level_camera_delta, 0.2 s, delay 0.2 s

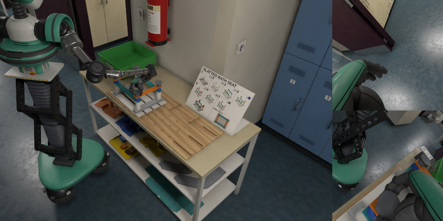R -172 1046 1404, 0 100 0, -88 0 47, 33, tips 15 22 124, 23 70 125, 7 70 124, -10 41 64, -21 39 59. L -1096 889 1807, 0 100 0, -14 0 -99, 96, tips 15 12 123, 21 -106 124, 4 -106 125, -13 -107 122, -28 -104 102. Base. Camera 1220, 1 65 76, 100 -2 0

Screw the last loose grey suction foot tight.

R498499501500532500480t501520495i500491498m500491498r500500496l501501496 L500500500 B500500500
